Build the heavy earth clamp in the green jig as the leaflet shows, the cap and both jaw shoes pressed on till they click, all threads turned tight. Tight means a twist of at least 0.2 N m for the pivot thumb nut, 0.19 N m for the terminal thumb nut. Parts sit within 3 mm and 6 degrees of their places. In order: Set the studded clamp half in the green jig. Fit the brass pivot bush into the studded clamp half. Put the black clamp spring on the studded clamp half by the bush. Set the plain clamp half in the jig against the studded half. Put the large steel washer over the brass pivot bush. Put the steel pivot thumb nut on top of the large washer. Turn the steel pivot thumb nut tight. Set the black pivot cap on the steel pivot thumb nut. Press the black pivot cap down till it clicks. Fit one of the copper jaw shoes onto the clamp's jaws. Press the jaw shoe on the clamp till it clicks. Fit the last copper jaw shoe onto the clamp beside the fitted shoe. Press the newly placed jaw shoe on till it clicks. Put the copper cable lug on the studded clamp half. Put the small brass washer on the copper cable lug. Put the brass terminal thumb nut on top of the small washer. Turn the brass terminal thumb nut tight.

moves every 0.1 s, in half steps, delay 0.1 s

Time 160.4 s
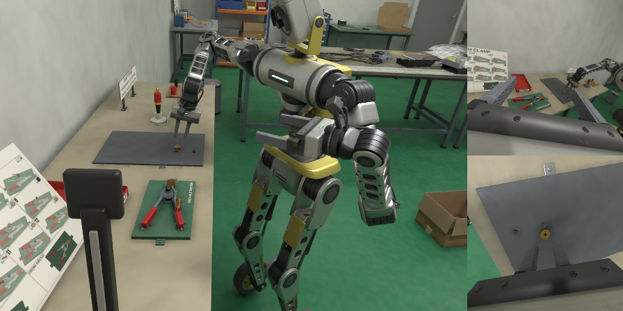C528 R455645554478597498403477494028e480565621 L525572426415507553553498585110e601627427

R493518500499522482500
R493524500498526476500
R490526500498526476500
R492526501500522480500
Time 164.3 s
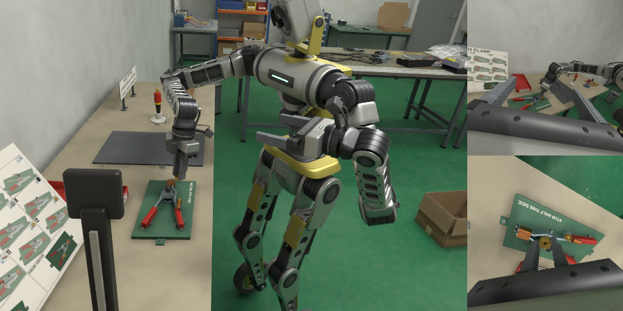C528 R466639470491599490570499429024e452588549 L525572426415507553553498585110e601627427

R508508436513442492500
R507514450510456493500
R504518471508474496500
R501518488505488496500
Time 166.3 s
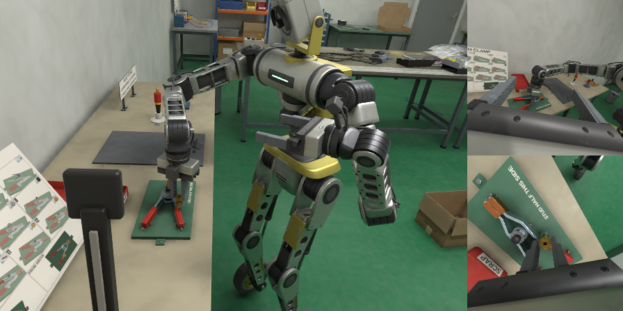C528 R468647456500600500593500464024e458587528 L525572426415507553553498585110e601627427

hold
R499504502500548500500
R499504502500598500500
R499504502502616501500
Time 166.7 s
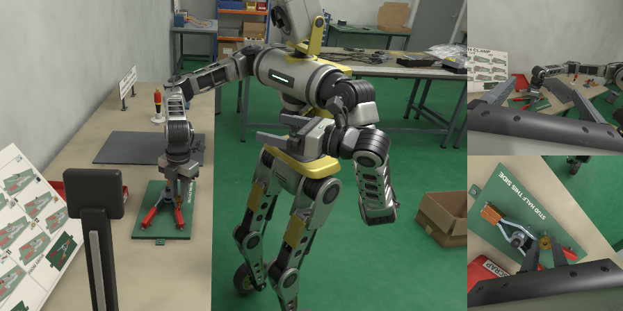C528 R468648456500600500575500434024e459589528 L525572426415507553553498585110e601627427

R499504502502616501500
R499504502499616502500
R499504502500616503500e509524502
R500504500502616501500
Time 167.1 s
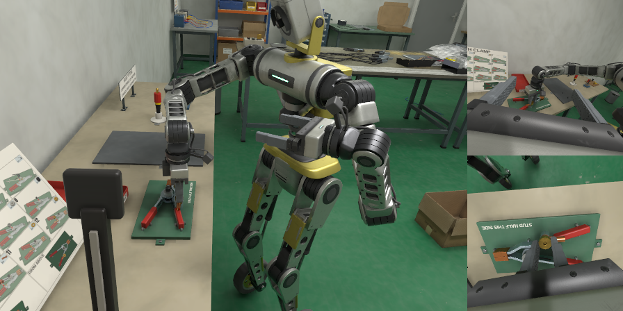C528 R468648456499600500499500400024e460592528 L525572426415507553553498585110e601627427

R500504500500618500500
R500504500500618500500
R500504500500616500500
R500504500500616500500
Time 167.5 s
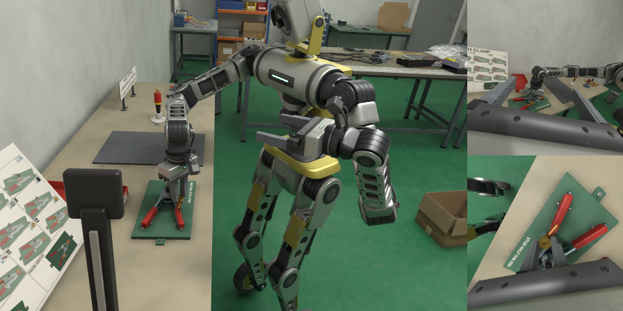C528 R468648456500600500430500429024e461595528 L525572426415507553553498585110e601627427

R500504500500618500500e513526500
R500504500500618500500
R500504500500616500500
R500504500502616501500
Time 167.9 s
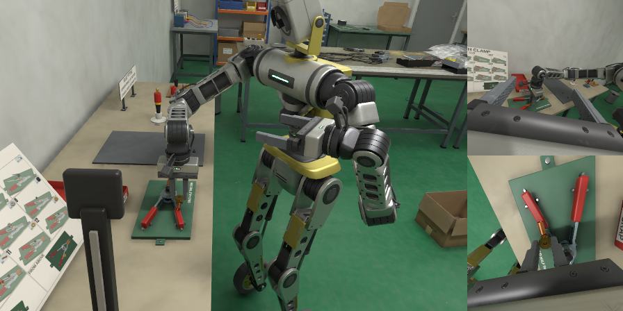C528 R468648456500600500402500518024e464601528 L525572426415507553553498585110e601627427

R500504500502616501500e518526496
R500504500499618502500
R500504500499618502500e510514500
R500504500500616500500
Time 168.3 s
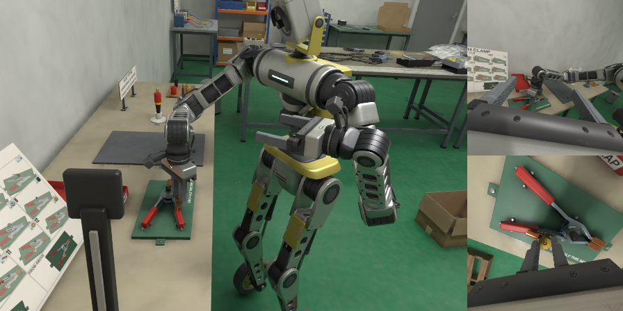C528 R468648456500600500442500581024e467605528 L525572426415507553553498585110e601627427

R500504500502616501500e504502498
R500504500502618501500
R500504500500618500500e500500500
R500504500500616500500
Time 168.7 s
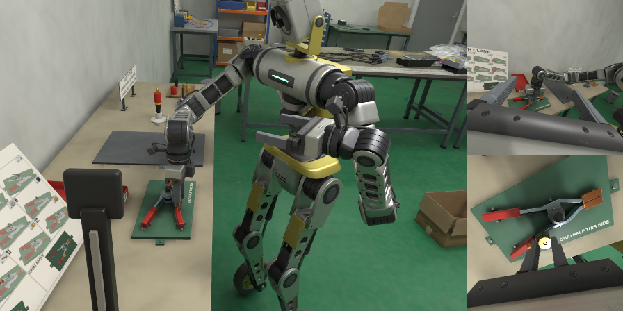C528 R468648456500600500535500594024e468606527 L525572426415507553553498585110e601627427

R500504500500608500500
R500504500500568500500
R500504500500526500500
hold
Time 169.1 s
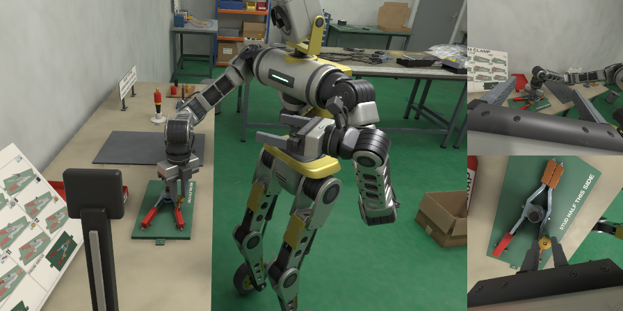C528 R468648456500600500577500564024e470608527 L525572426415507553553498585110e601627427

hold
R500500500
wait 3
R500502500500498500510
R500504500501488498500
R500504500501450498500
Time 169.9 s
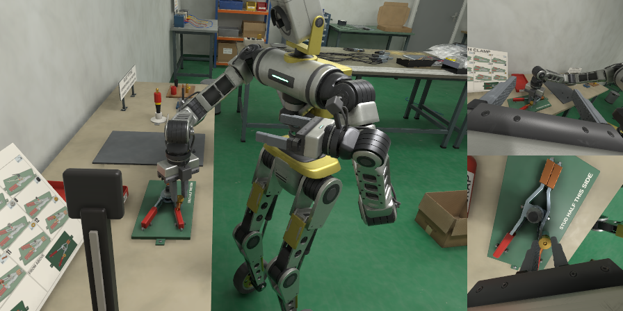C528 R468648456500600500577500564028e470608527 L525572426415507553553498585110e601627427

R500500500500410500500
R500498500500390500500
R500498500498386499500
R499500502500384497500
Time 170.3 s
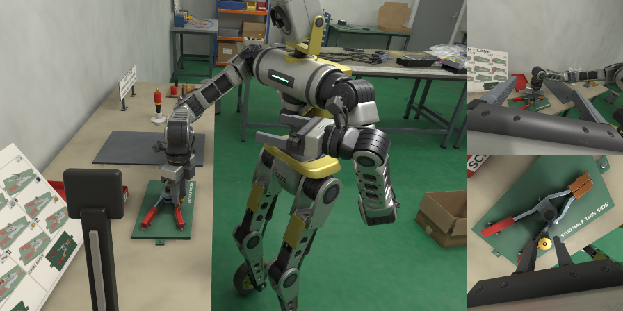C528 R468648456500600501529499596034e467604527 L525572426415507553553498585110e601627427

R500500500501384498500
R500500500500384500500
R500500500498384499500
R500500500498384499500e492486501
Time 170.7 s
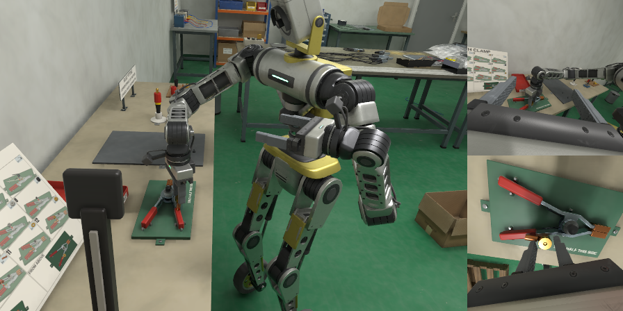C528 R468648456500600501436499577034e462597528 L525572426415507553553498585110e602627427

R500498500498384499500
R500498500501384498500
R500500500501384498500
R500500500498382499500
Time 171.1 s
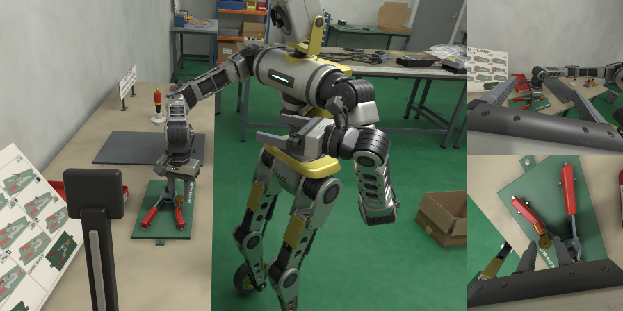C528 R468648456500600501401500511034e461595528 L525572426415507553553498585110e601627427

R500500500498382499500
R500500500500384500500
R498500499500384500500
R499500502501384498500
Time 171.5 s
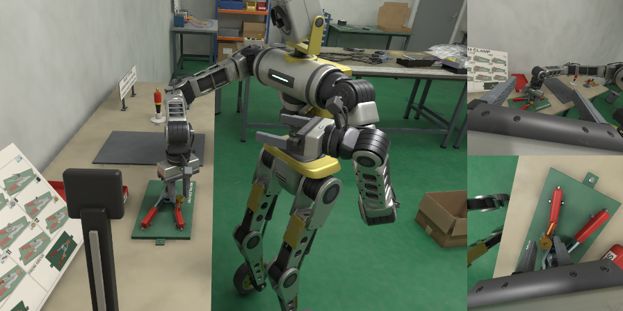C528 R468648456500600500436500423034e459589528 L525572426415507553553498585110e601627427

R499500502500384497500
R500500500498384499500
R501500498500384500500e498492499
R500500500500384500500
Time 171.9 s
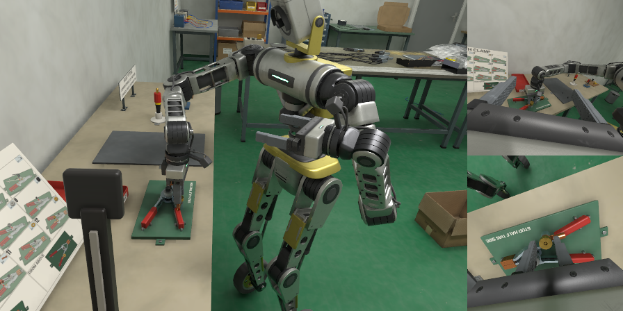C528 R468648456500600500519500402034e458587528 L525572426415507553553498585110e601627427

R500500500501384498500
R500500500501384498500
R501500498498390499500
R500500500500432500500
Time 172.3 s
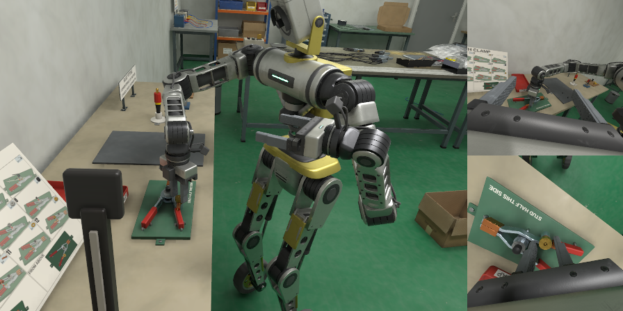C528 R468648456500600501587500451034e458584527 L525572426415507553553498585110e601627427

R499500502500476500500
R500500500
hold
R500500500500502500466
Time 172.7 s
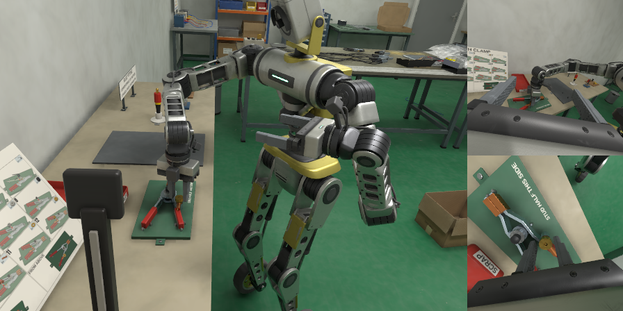C528 R468648457500600500595500470034e458584527 L525572426415507553553498585110e601627427

hold
R500500500500512500500
R500500500500550500500
R500500500500590500500
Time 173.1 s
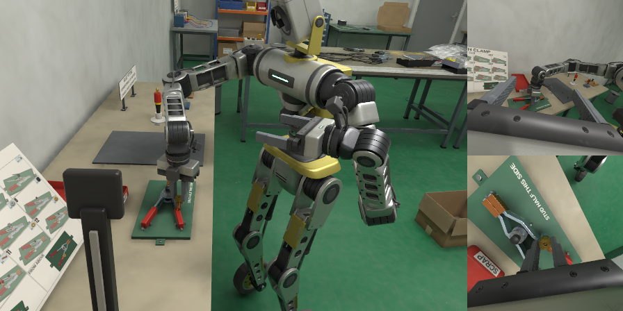C528 R468648456500600500594500466023e458584527 L525572426415507553553498585110e601627427

R501502498500610500500
R501502498500614500500
R501502498500616500500e506520502
R501502498500616500500
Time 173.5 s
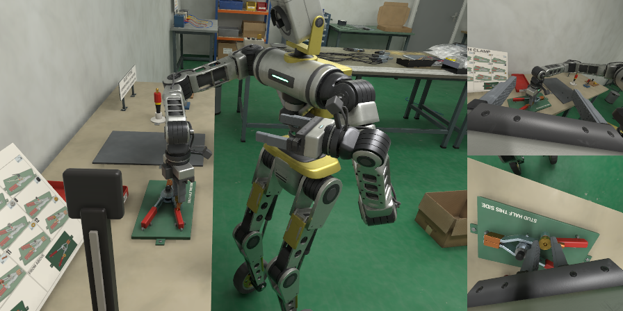C528 R468648456500600500535500406022e458587528 L525572426415507553553498585110e601627427

R500502500500616500500
R498500499502616501500
R498500499502616501500
R500500500500616500500
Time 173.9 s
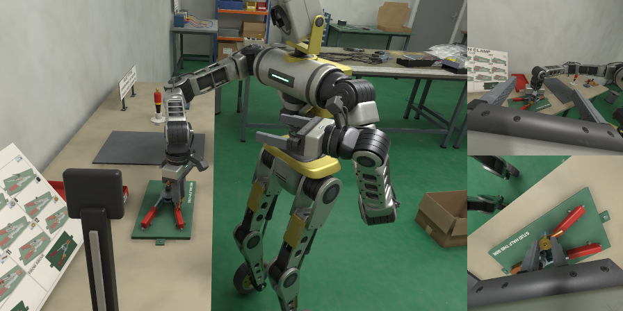C528 R468648456500600500460500408022e459589528 L525572426415507553553498585110e602627427

R500500500500618500500
R500500500502618501500
R500500500502616501500e510522497
R500500500500616500500
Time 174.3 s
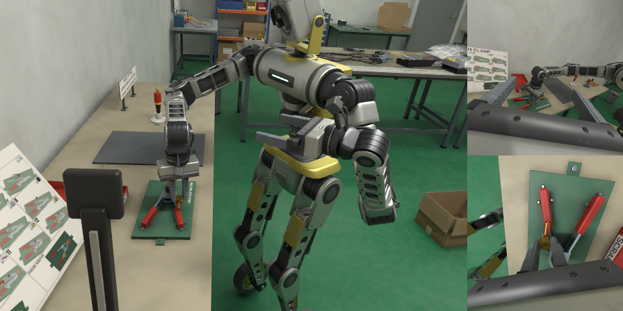C528 R468648456500600500404500473022e460592528 L525572426415507553553498585110e602627427

R500500500500616500500
R500500500500616500500
R500500500500616500500
R500500500500616500500
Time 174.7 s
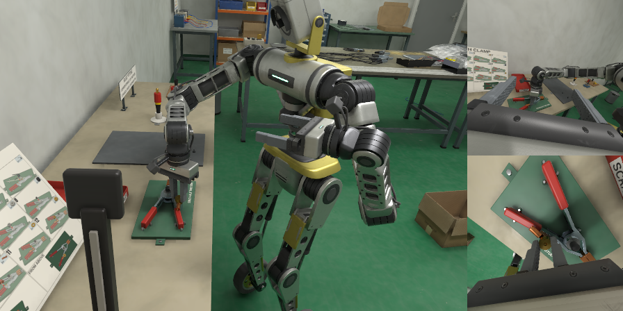C528 R468648456500600500417500556022e462597528 L525572426415507553553498585110e601627427

R500500500500616500500
R500500500502616501500e517526498
R500500500502616501500
R500500500500616500500
